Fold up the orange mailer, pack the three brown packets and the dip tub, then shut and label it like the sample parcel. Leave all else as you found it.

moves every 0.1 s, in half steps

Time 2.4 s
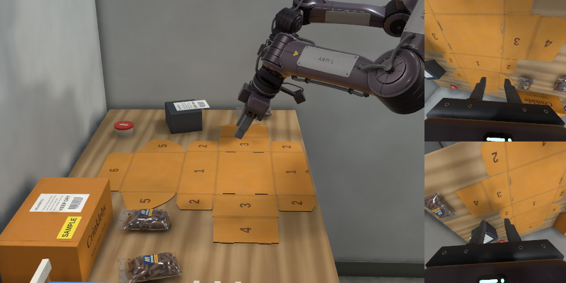C525 R532633644460591491480482404040e637580642 L514632551461590520486515402040e581571466

R498500498507490479500 L509512491492512471500e474510555
R500498500504492484500 L509508495495508479500
L506502497497504490500
hold
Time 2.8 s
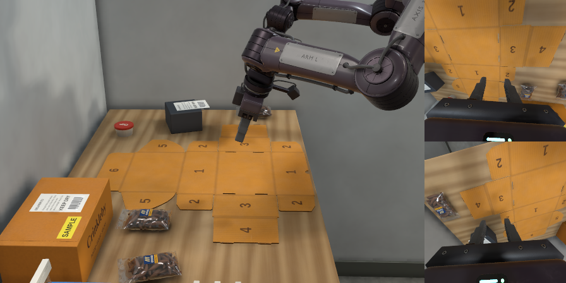C525 R531633644469595492483486403040e628579643 L514633550474595518483514403040e578573474

R505498497
hold
hold
hold
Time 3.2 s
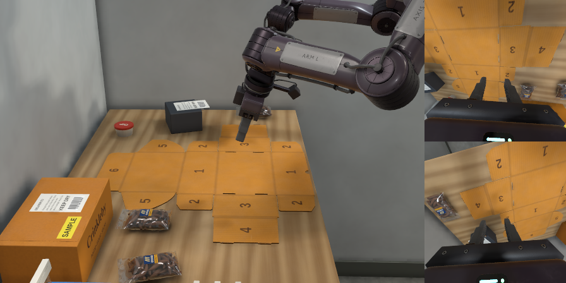C525 R532633643469595492483486403040e628579643 L515633550474595518483514403040e578573474

R500498498
hold
hold
B501500501
B507499505
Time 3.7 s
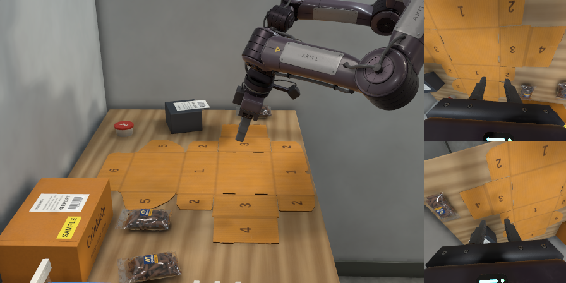C525 R531633643469595492483486403040e628579643 L515633550474595518483514403040e578573474

B518498513
B529496522
B536495527
R494502499 B539495529
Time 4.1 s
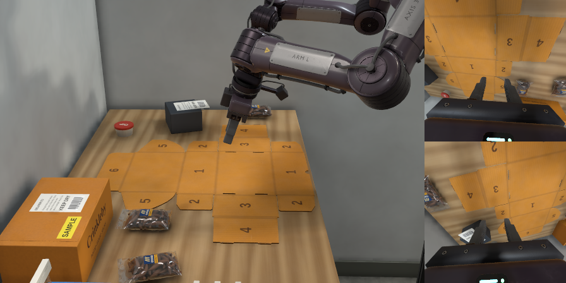C525 R515633640469595490489486402040e611579645 L504633545473595517488514402040e571572474

B538496528
R508494497502500500500 B533496524
B523497517
B511499509
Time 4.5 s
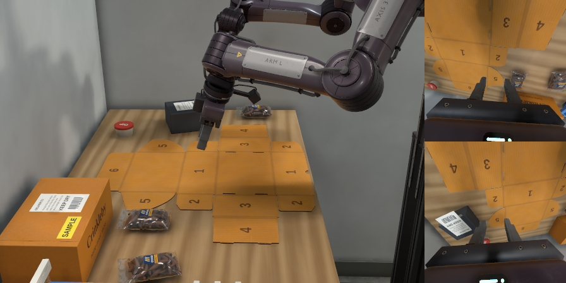C525 R494633634471595488496486401040e591579647 L490634540472595515496514401040e563573473

hold
hold
R502498498
hold
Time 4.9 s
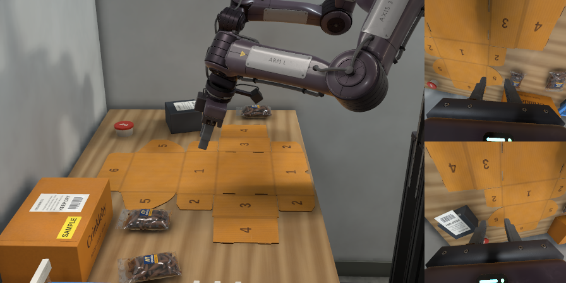C525 R495633634470595488496486401040e590579646 L491633539471595515496514401040e563573472

hold
hold
hold
hold
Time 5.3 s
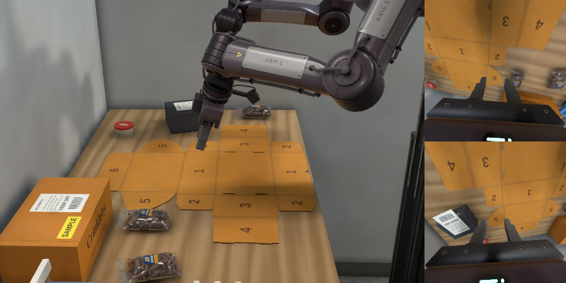C525 R494633634471595488496486401040e590579646 L490633539472595515496514401040e563573473

hold
R502506498500500498529 L502506500500500498529
R499554494504498486500 L499554504496502487500
R496602487506498475500 L497604510491502475500
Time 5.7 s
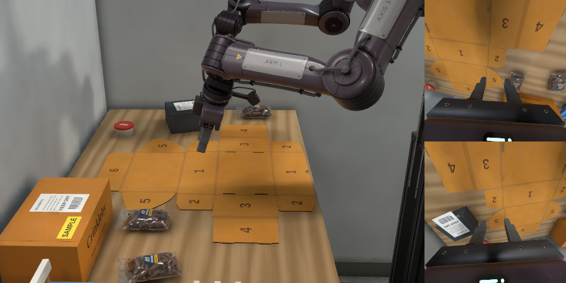C525 R494638633475596489496487401040e587579646 L490638539476596513496513401046e562573475

R493614489506498473500 L496616512492502473500
R495604489508498475500 L497604510493502475500
R501596490507498479500 L501596506495502479500
R503592490504498484500 L503592505496502485500
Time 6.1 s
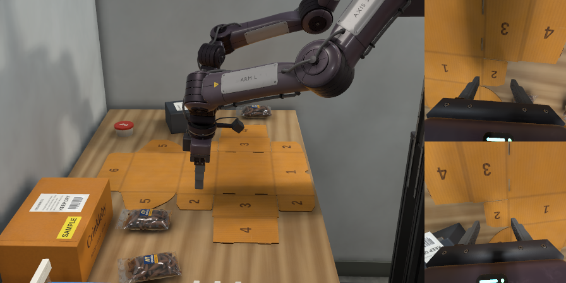C525 R492663631495600493496492400069e573577641 L489663542496600508496508400069e552572492

R505584495503498490500 L504584501497502492500
R504564499 L505566497499500496500
R504542501 L505544495
R502518498500500500500 L505520497
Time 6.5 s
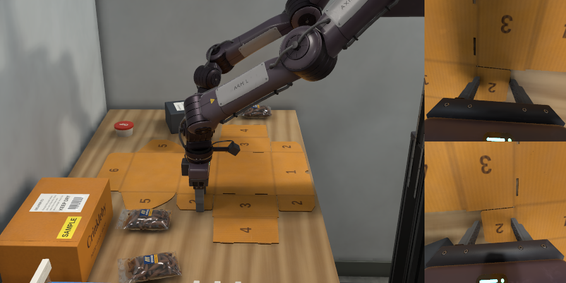C525 R493678631500600494497494400069e565574636 L489678542501600507496507400069e547568505

R502502498
L505504497500500500500
hold
R503502496 L504504501
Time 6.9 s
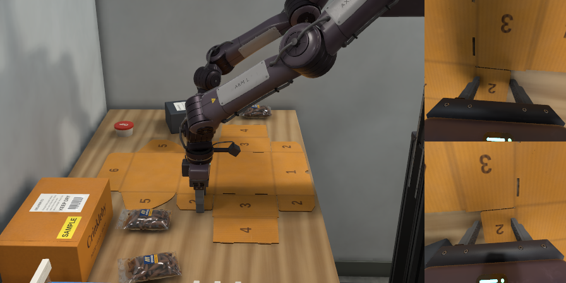C525 R493678631500600495497495400069e563573635 L489678542500600505496505400069e547568507

R502502486 L505502509
R503500478 L504500517
R503490476 L503490519
R504480486 L504480515
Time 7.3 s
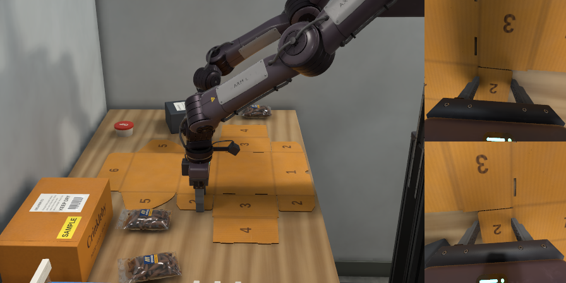C525 R492678629500600496496496400071e565574635 L489678543500600504497504400071e547568508

R502470484 L506468515
R503462478494500501500 L507462519508502501500
R504456470488500500500 L506456527514500500500
R503454464482500501500 L505450533520500501500
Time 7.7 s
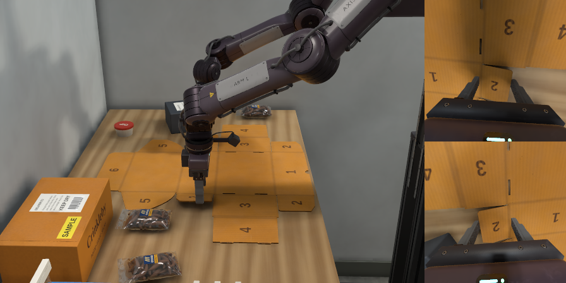C525 R492670628500600493496493400071e568575637 L489671545500600507497507400071e549570501

R502454456477500507500 L506450543525500506500
R501458448474500512500 L505454551527500512500
R501466437475500517500 L505462561526498514500
R502476432475502517500 L506474570526496514500
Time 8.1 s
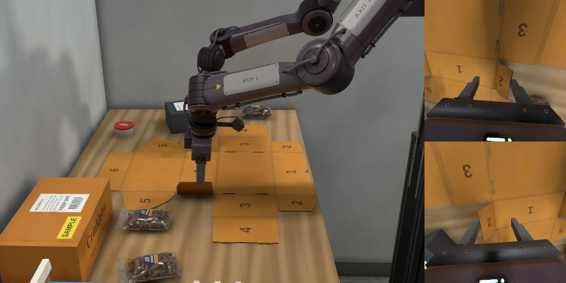C525 R492660620491598481496480402070e574578637 L489660553493598521496520402071e554573494

R500490427476504515500 L506490572524496514500
R502506432476504513481 L507508568525496512481
R502526442475502509500 L506528555523498505500
R502542458478502501466 L505544537520498501466
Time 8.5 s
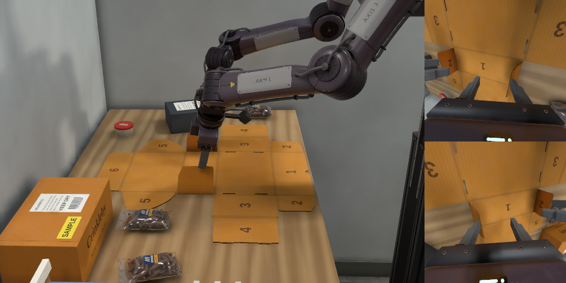C525 R492657606480592467497465406069e580581634 L490657567484592535496535406069e558576495

R502554470480500499500 L502552527520498499500
R498536473484500502500 L500534526518500501500
R505530478490500503500 L507530519
R509526479 L510526518504500501500
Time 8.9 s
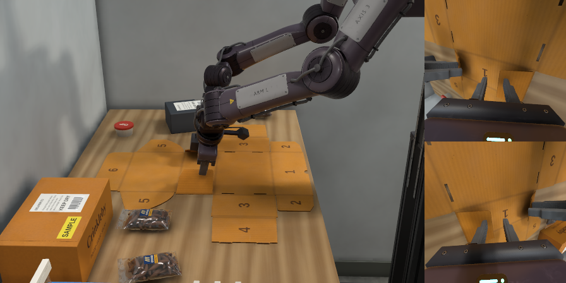C525 R491668600481588456496455411035e577581631 L490668573484588545497545411035e559577500

R508526485 L507526511
R503514490500500500540 L506514503502500500540
R501470494500500498540 L511476481502500500540
R501428494500500500540 L518440458502498500540
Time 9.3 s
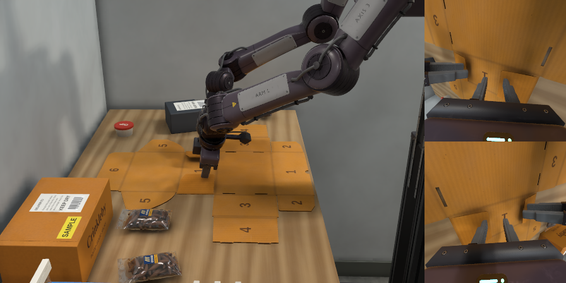C525 R491669598481588456497454411035e577582630 L491669573484587546496546411034e560577500

R515434492512500498540 L531426450500492500540
R536464485529498494540 L549428454500484498539
R547500478542496488540 L563448470499470492500
R549532479551496481540 L570476490496450483500
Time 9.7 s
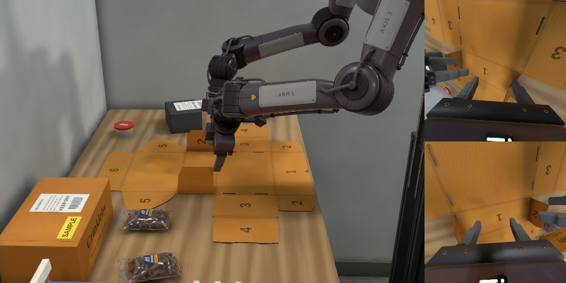C525 R498661595486595473496473404072e584584629 L501655564480588544509546412075e573581485

R543552484547498480528 L578498507495438481500
R532564490533498482500 L583508516493436481500
R521560495518498488500 L589510517493436479500e563512513
R510546497 L591512517493438479500e551508511
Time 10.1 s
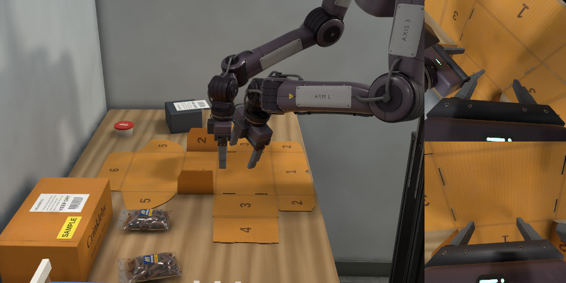C525 R504674592500600499496499400100e577582625 L518656566477593529556537426080e590585486

R506534499502500500500 L593512515493440479500e542506514
R502526498 L593512515493440481500
R500516498 L591512517491438481500
R504516501 L589514515491438479500
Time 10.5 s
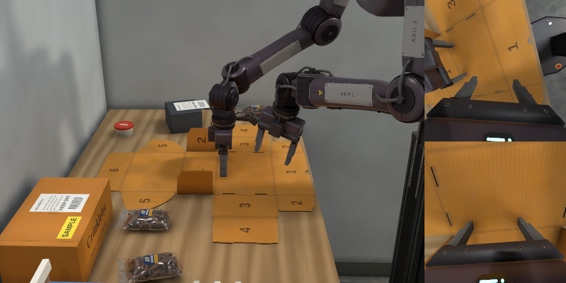C525 R505678592499600500496500400099e575581624 L539659569483598513589521460080e598586489

L579524513491442479500
R504516501 L571538512491446481500
L551552509492464487500
L531570506495486493500
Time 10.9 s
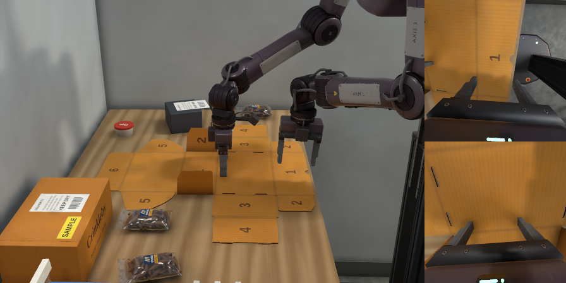C525 R505678592500600500496500400099e575582624 L555667572494600501600506496080e601587496

L516568502496500497500e493502523
L506550499
L498526500
L498510500502500500500
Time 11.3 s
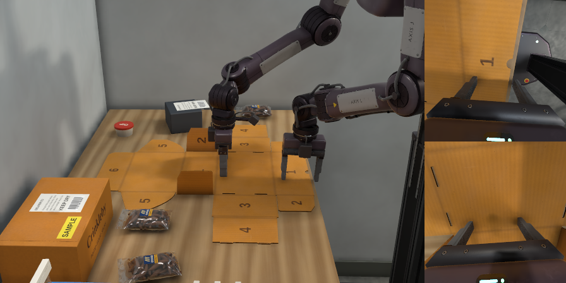C525 R505678592500600500496500400099e575582624 L557678572495600499600505496080e600588501

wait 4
L498500498
hold
L496500497
hold
hold
R508516499 L488498498
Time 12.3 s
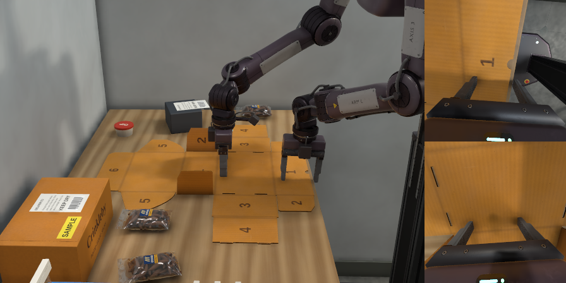C525 R505678592500600500496500400099e574582624 L557679572495600500600505496081e601588501

R510516499 L480498499
R514516500 L474498498
R518516501 L468496499
R520516499 L468494499
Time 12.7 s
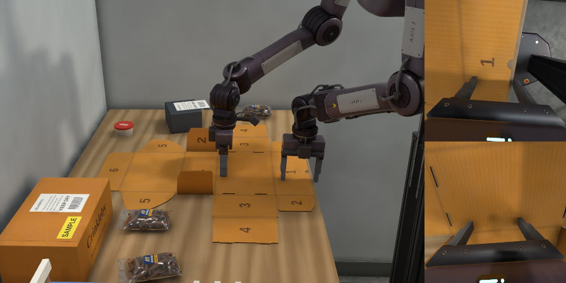C525 R505678592498600500496500400099e575582624 L557679572495600500600505496081e601588501

L466488499
R514516500 L468480498
L468470499
L466458499
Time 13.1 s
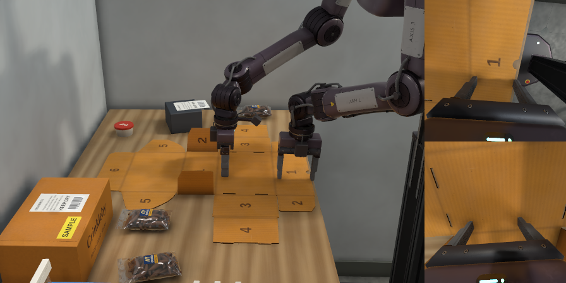C525 R506678592499600500496500400100e576582625 L553675573494600501600506497080e600588501

L492468497
L494468499500502502500
L490464501503500505500
L484462500509500509500
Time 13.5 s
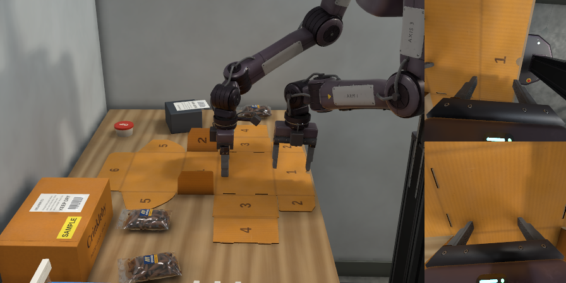C525 R506678592499600500496500400100e576582625 L550668572493600502600507496080e600587498

L480462499514500516500
L478462499517498523500e497494447
L476464499518496527500e490492444
L484476498512498518500
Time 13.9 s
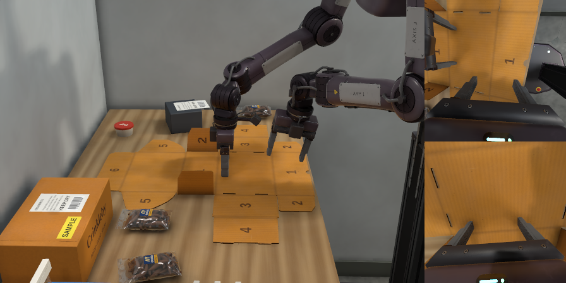C525 R506678592499600500496500400100e576582625 L545659572477596514597523499080e600586488

hold
hold
hold
hold
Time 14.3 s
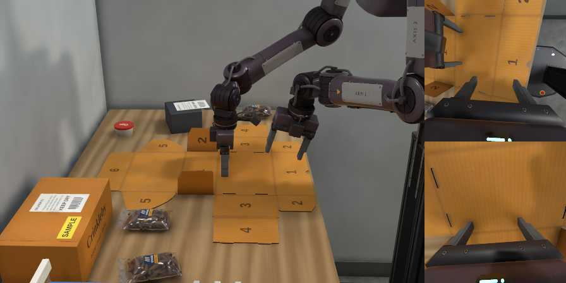C525 R506678592499600500496500400100e576582625 L545658572475596515597525500080e600586486

hold
hold
L502500500
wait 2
L500500500
L504502501
R514512500 L524508499495500493500
R518508501 L547514499488502484500
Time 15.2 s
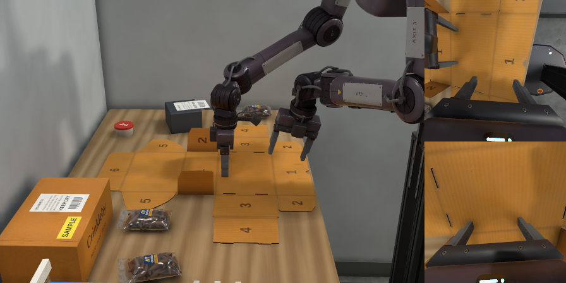C525 R506678592499600500496500400100e577582625 L548660572479597513598522499080e600586487

R522508501 L557516500484502482500
R524508501 L559520500484500482500
R526508502 L550528501488500482500
R526508500 L542534500490502484500
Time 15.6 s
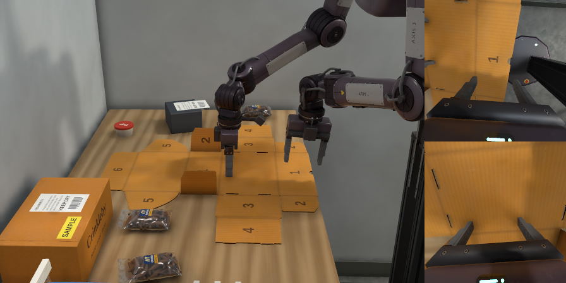C525 R509678592499600500496500400100e580583626 L560665572492600502600508496080e602587492

R524508499 L528536500
R522508501 L514536500498500498500
R518508501 L506530499
R516508500 L504522499
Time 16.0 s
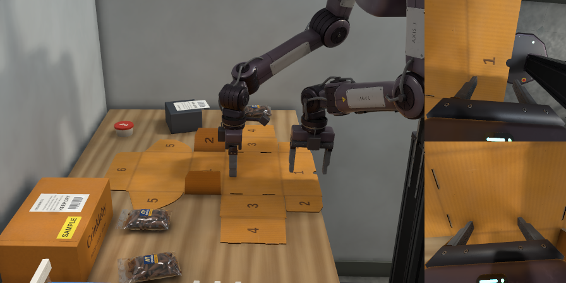C525 R512678591499600500496500400100e582584627 L562673572495600500600505496080e603587496

L502512500
L502504500
R512508502
hold
hold
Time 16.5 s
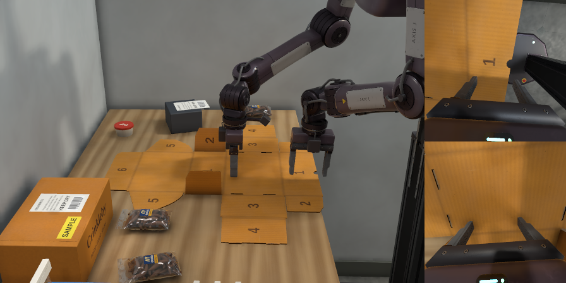C525 R512678591499600500496500400100e583584627 L563674572495600500600505496080e603587497

R510512501 L498516498500502500500
R510516501 L497532495e491502509
L497530495
L496522497
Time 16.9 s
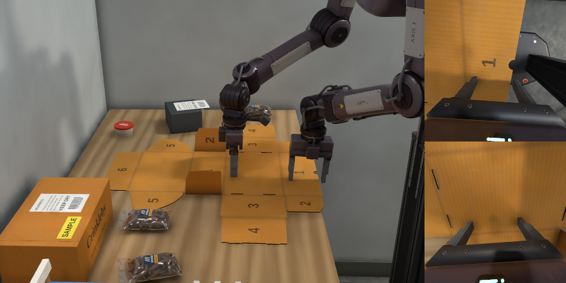C525 R512678591499600500496500400100e582584627 L562679572494600500600506495080e602587498

R512516502 L492514499
R514516502 L484514500
R518516501 L478514499
R520516501 L476514501
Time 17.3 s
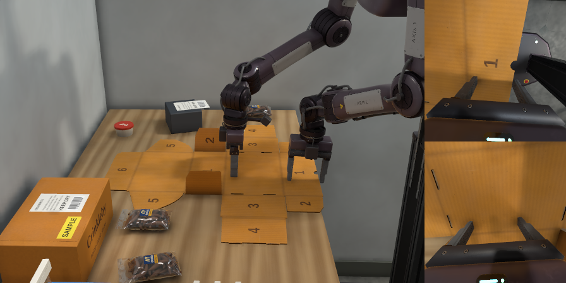C525 R512678591498600500496500400100e582584627 L561679572494600500600506495079e602587499

L480512499
L482506497
L482498497
L480488497
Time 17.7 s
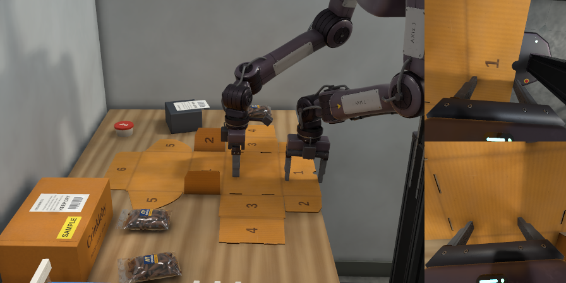C525 R514678591499600500496500400100e583584627 L559678572495600500600505495081e601588499

L484476500
L486466502
L481462503501500504500
L475458503505500507500
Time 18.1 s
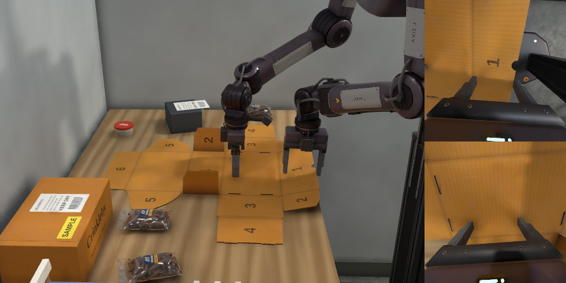C525 R513678591499600500496500400100e583584627 L558672572494600500600506494082e601587497

L471454502510498512500
L469450502516496518500
L465448501520496527500
L464450501520496529500e482490441
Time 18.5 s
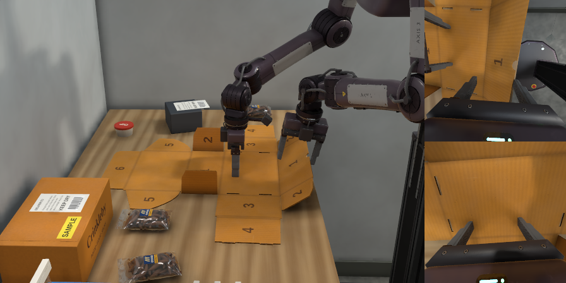C525 R513678591499600500496500400100e583584627 L553661572481597512598520497081e602586489

L474468500513496520500
hold
hold
L472482498510498516460
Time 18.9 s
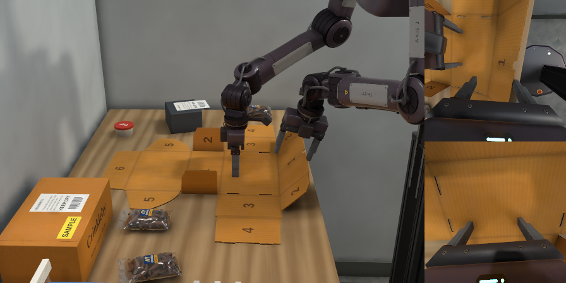C525 R513678591499600500496500400100e583584627 L550658572475595517597526499081e600585484

L452468495522496527460
L442470496528494530460
L440480498527492526500e498490469
L435494501518494517463e487498490
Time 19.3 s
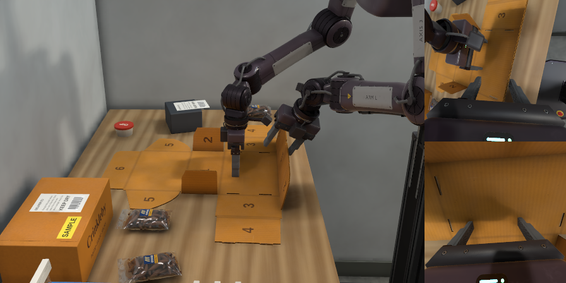C525 R513678591499600500496500400100e583584627 L539653572457584533590543509055e600583477

L431506502
L431518504
L435526503
L445532502
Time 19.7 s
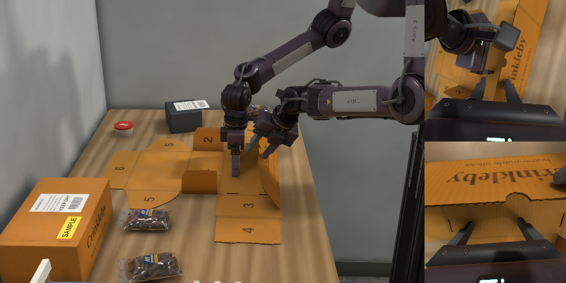C525 R513678591499600500496500400100e583584627 L525658573456583533589544510040e596585481

L460530500e473504520
L490498499500502498500
L518464499499502496500
L539444497499502494500
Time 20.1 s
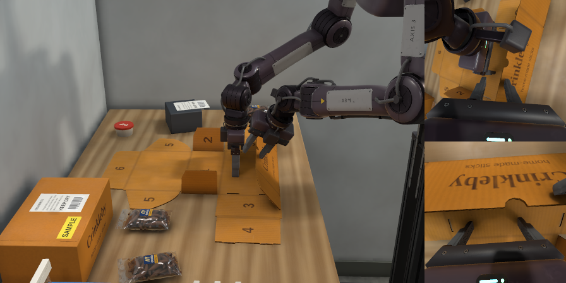C525 R513678591499600500496500400100e583584627 L525656573459585534591541509040e595585482

L549436493497504490495e544496486
L553460467483506479500e545498498
R510506501500500498460 L555488439468508469500e531500506
R510462499500500498460 L553500427467508477500
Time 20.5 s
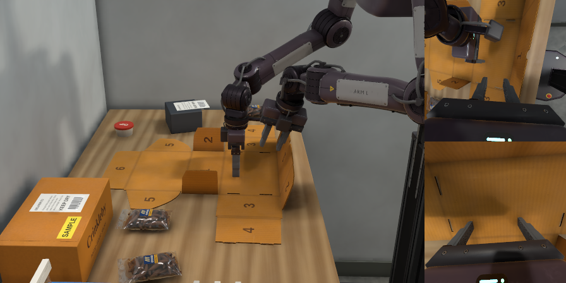C525 R514677591500600500496500400100e583584627 L536649564474594521596526499035e603584480

R508408499500500500460e535508499 L551500426473504492500
R508376503500500502460e541510480 L550496432482500510500
R515378508500504502460 L546496432491496521500e453454404
R525410520497524506467 L545498428488498514500
